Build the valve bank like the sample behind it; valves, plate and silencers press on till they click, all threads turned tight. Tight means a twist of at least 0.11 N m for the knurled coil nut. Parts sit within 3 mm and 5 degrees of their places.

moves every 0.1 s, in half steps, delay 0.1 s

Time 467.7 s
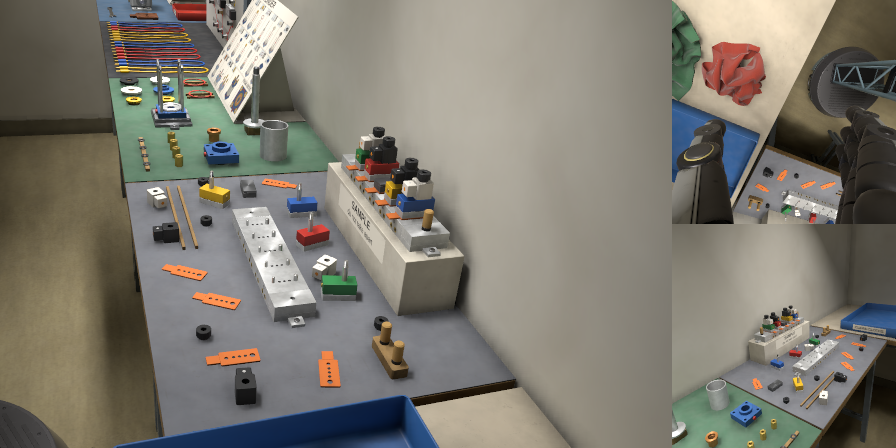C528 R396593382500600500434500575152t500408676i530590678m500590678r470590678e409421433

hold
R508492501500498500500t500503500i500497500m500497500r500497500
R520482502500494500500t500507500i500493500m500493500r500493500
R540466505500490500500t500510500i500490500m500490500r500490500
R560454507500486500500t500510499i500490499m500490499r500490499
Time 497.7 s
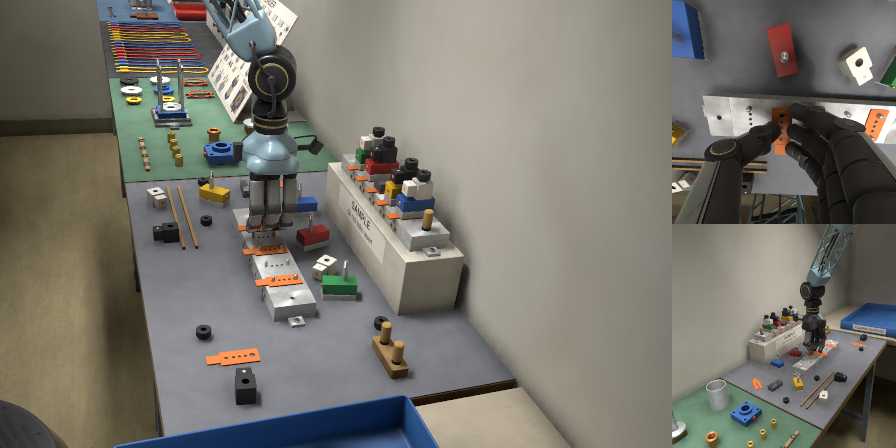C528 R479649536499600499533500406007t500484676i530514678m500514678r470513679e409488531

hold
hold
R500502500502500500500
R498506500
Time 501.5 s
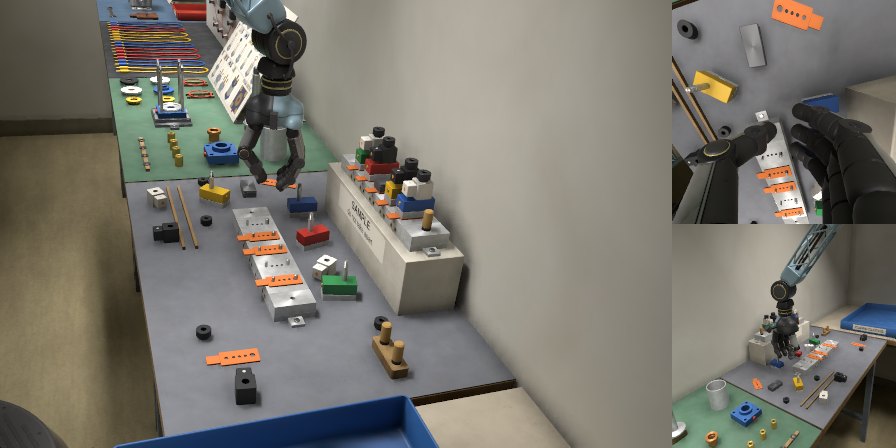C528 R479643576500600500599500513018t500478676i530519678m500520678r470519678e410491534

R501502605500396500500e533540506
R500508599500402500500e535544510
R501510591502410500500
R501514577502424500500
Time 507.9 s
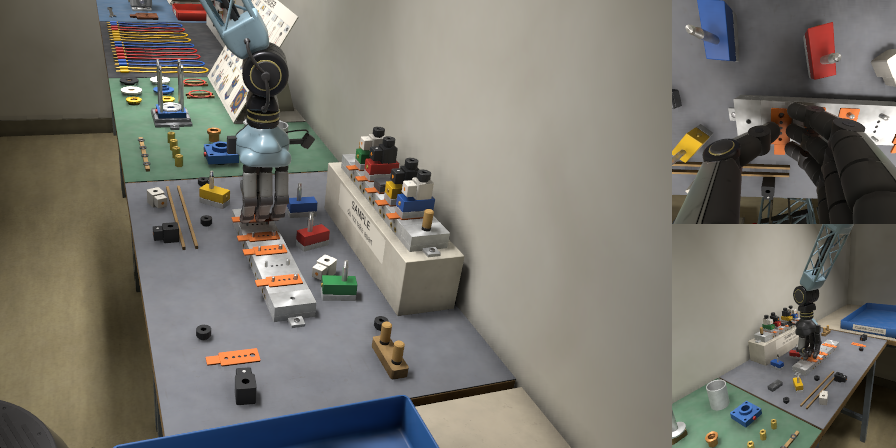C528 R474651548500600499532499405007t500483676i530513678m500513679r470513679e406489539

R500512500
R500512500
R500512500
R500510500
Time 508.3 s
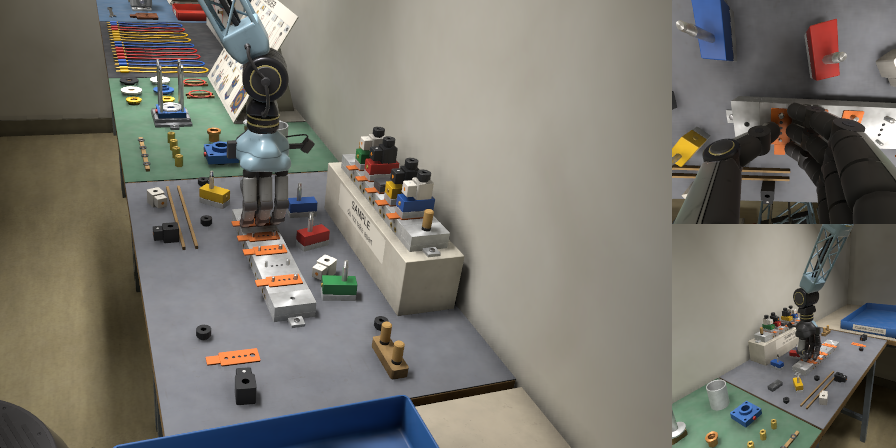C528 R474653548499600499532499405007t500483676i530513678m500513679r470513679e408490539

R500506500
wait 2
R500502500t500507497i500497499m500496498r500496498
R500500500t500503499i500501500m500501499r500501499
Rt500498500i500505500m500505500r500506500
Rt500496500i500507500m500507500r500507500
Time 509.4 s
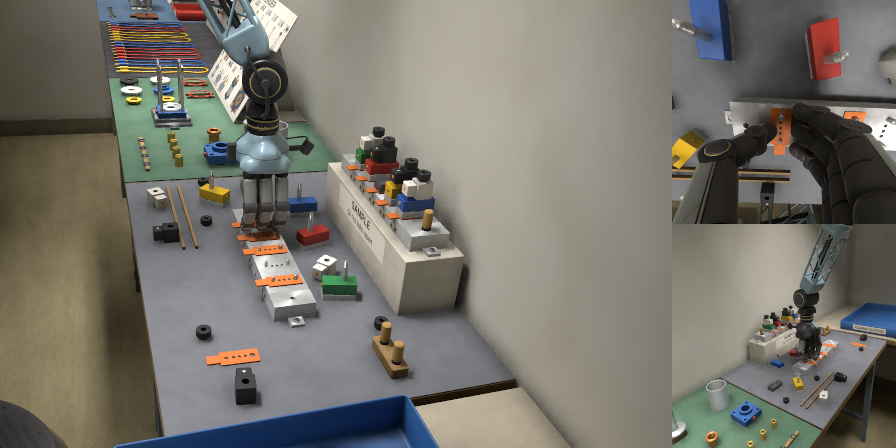C528 R474654548500600499532499405018t500478676i530520678m500519678r470519678e408491539

R499474490500490500500
R501468472500474500500t500501500
R502474452500456500500
R503480430500434500500
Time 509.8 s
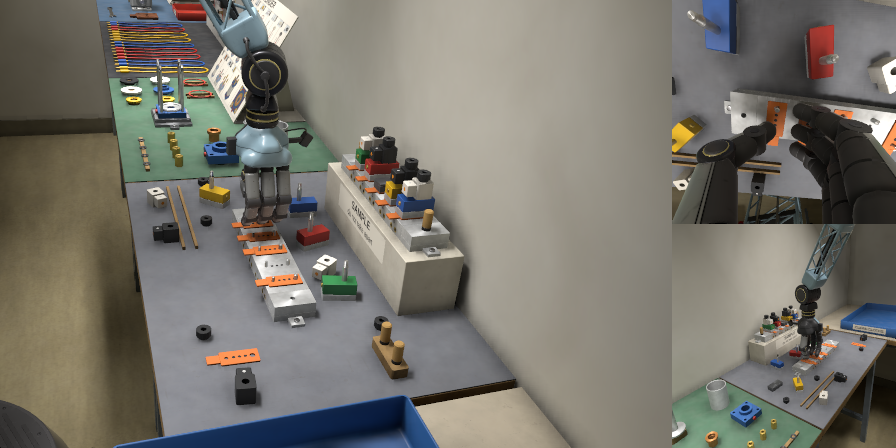C528 R475649545500600499544499410019t500477676i530520678m500520678r470520678e407488536

R502484416500420500500
R503486410500414500500
R503490410500412500500
R503492412500414500500
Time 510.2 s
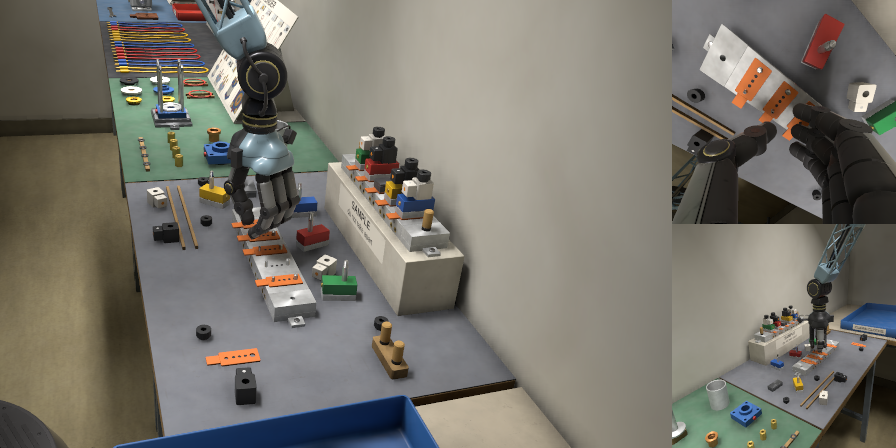C528 R475646528501600499585499448019t500478676i530520678m500520678r470520678e408484520

R503494412500414502500
R501496411500414502500e503498396
R503498410500414500500e501502395
R503498408502414500500
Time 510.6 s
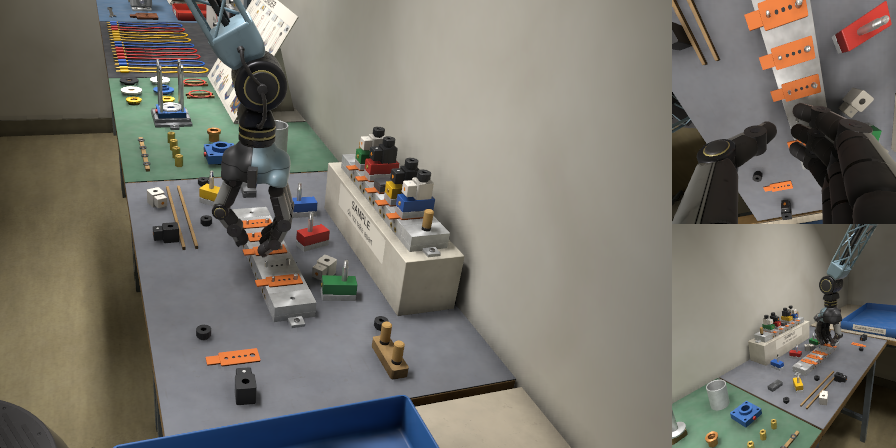C528 R476645510500600499600500507019t500478676i530520678m500520678r470520678e409482500

R503498410500414500500
R503500410500412500500
R503502410500410500500
R503502408500412500500
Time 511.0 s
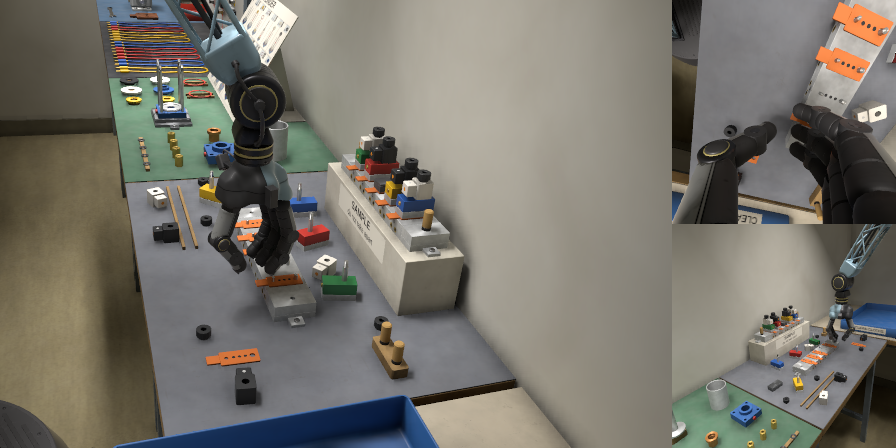C528 R476645491501600500576499565019t500478676i530520678m500520678r470520678e408483480

R501504409500414500500
R503506414500414500500
R503506412498414500500
R502508416498420500500
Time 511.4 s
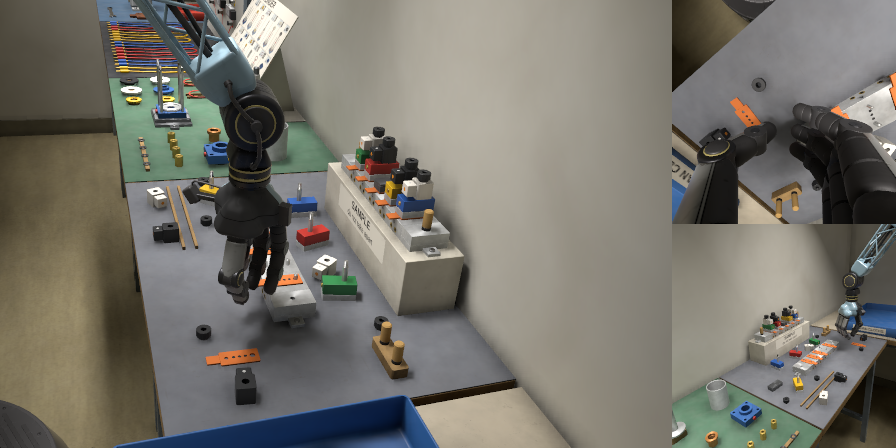C528 R477646473500600500523499597019t500478676i530520678m500520678r470520678e405487460

R501508428500430500500e482528421
R501512444500444500500e486528434
R501512460500460500500
R501512478500476500500
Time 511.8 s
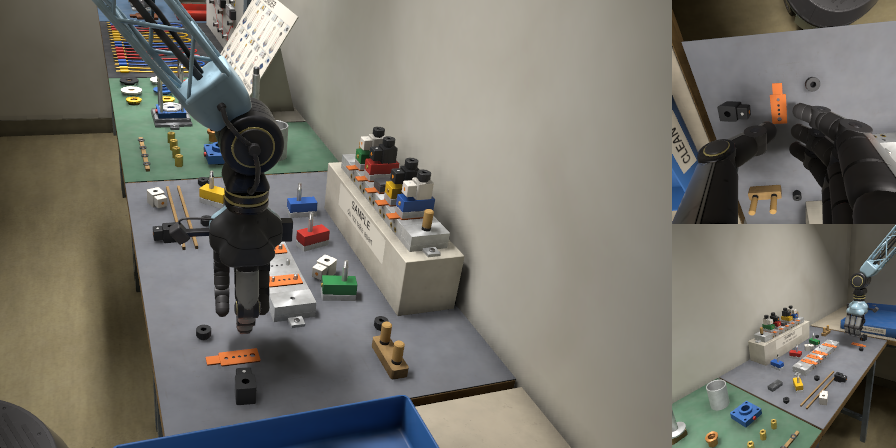C528 R478648459500600500477500597019t500478676i530520678m500520678r470520678e401493444

R501504490
R500502496498498500500
hold
hold
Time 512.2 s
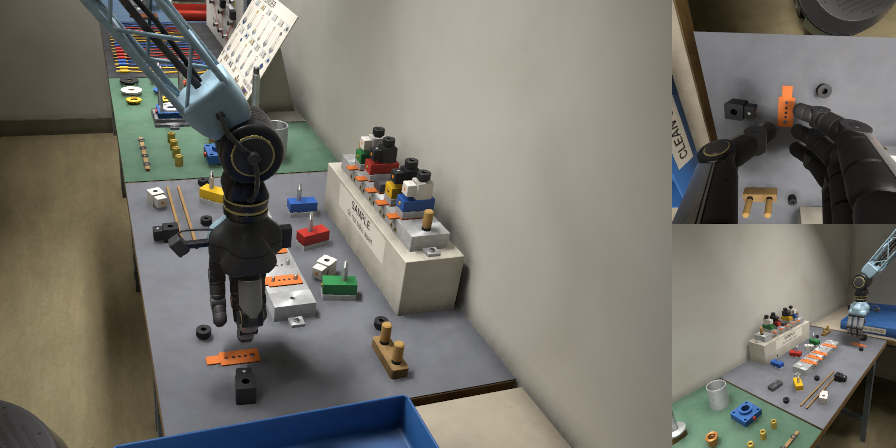C528 R478649456500600500470500595019t500478676i530520678m500520678r470520678e401495440

R496516503
R493532507
R491548509
R493552505
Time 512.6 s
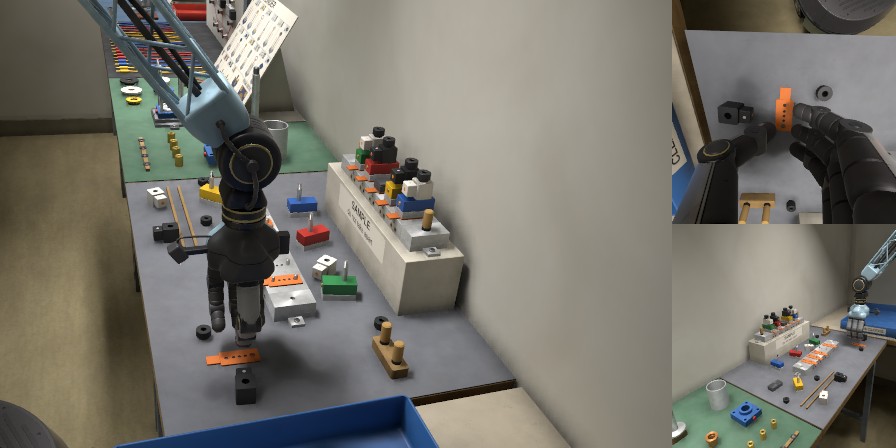C528 R477653457500600500470500595019t500478676i530520678m500520678r470520678e402496441

R496544503
R498532502
hold
R500504500
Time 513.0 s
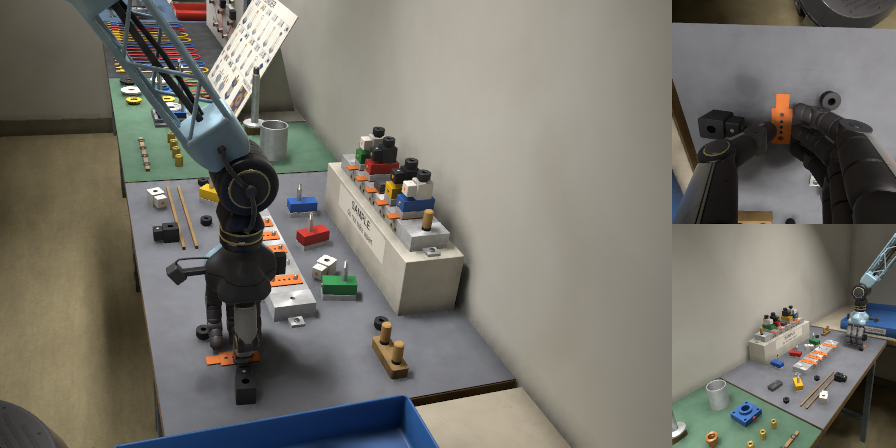C528 R476661458500600500470500595019t500478676i530520678m500520678r470520678e407501441

hold
hold
Rt500501500i500498500m500498500r500498500
Rt500504500i500495500m500495500r500495500
Ri500495500m500495500r500495500
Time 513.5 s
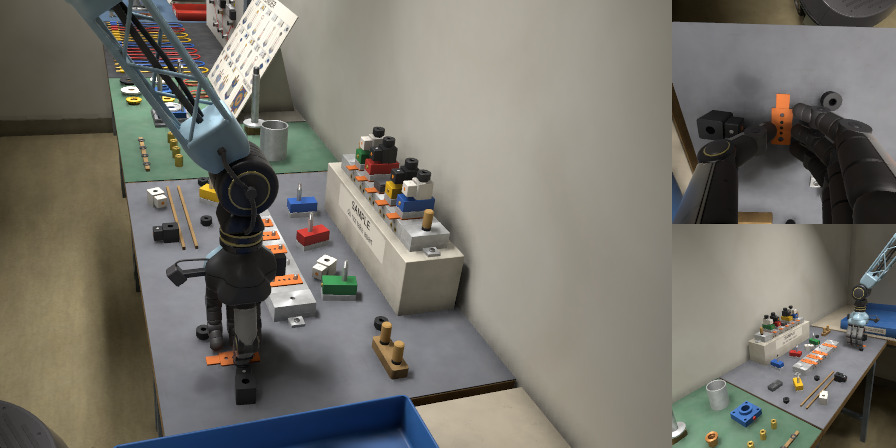C528 R476661458500600500470500595017t500478676i530519678m500519678r470519678e407501441

Rt500504500i500495500m500495500r500494500
Rt500504500i500495500m500495500r500494500
Rt500504500i500495500m500495500r500494500
Rt500499501i500495500m500495500r500494500
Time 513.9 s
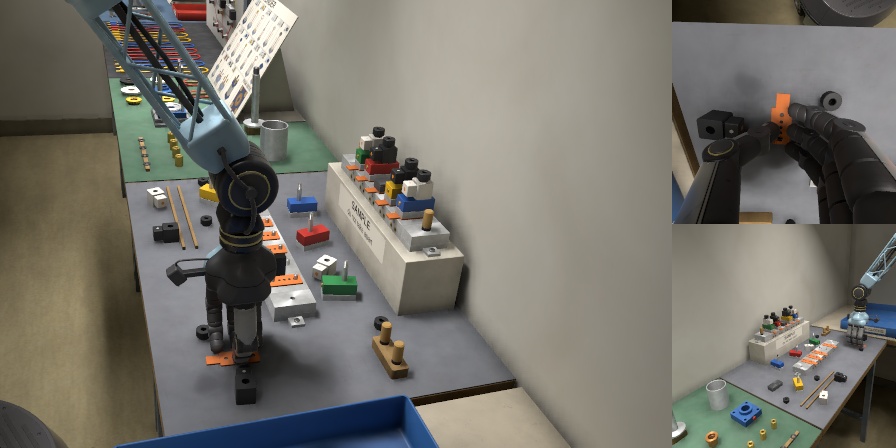C528 R476661458500600500470500595007t500482676i530513678m500513678r470512679e407501441

R498502500t500501499i500499499m500499499r500498499
Rt500504498i500498498m500498498r500498498
Rt500508497i500497498m500497498r500497498
Rt500509497r500495498
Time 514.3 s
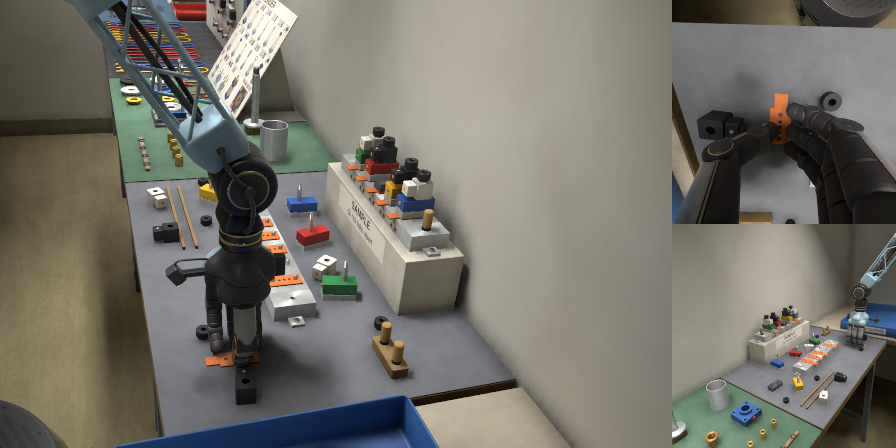C528 R476661458500600500470500595007t500481676i530512678m500511678r470511678e407501441

Ri500496499
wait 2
R500486502
R501472510
R506460533
R513460560
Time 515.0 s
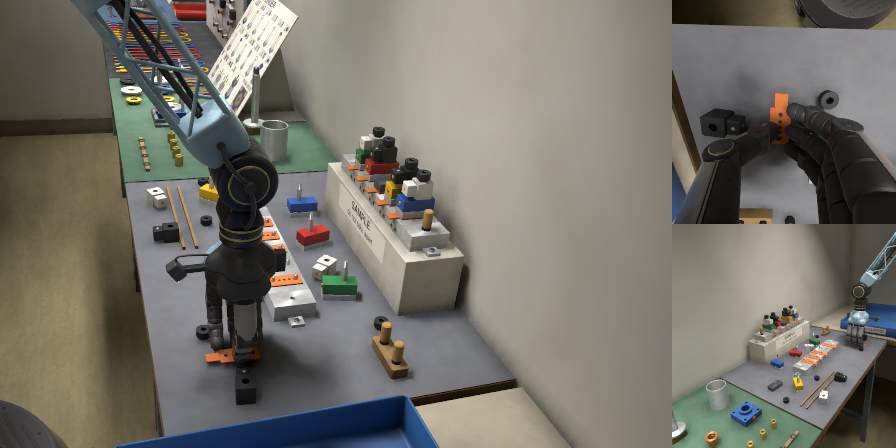C528 R476659458500600500470500595007t500482676i530512678m500512678r470511678e406499442

R519460587
R521462605500498500500
R522464618
R523470622500498500500
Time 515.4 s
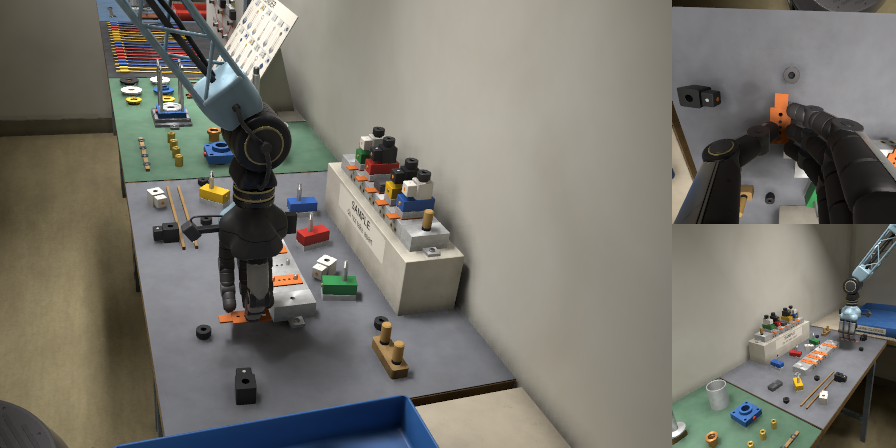C528 R479651475500600500469500595007t500482676i530512678m500512678r470511678e407494451

R523474622500498500500
R521482620e527502556
R519492607502498500500
R517502591
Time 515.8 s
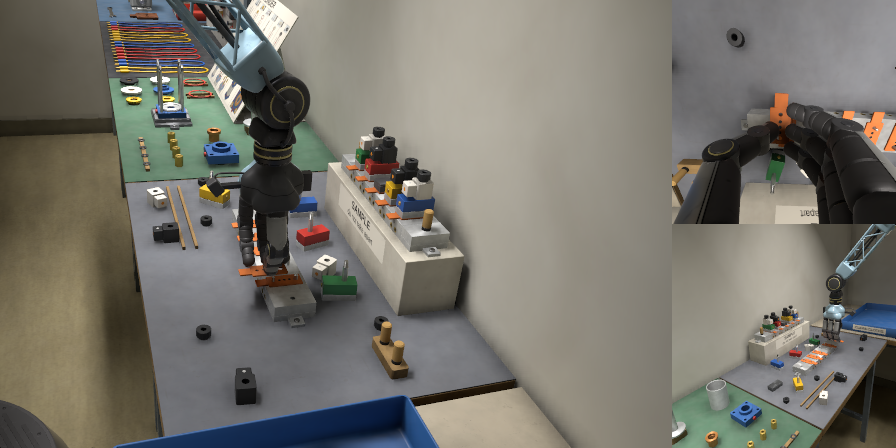C528 R484645500500600499468501595007t500482676i530512678m500512678r470511678e412492465

R512514562
R507520539
R502516514
hold
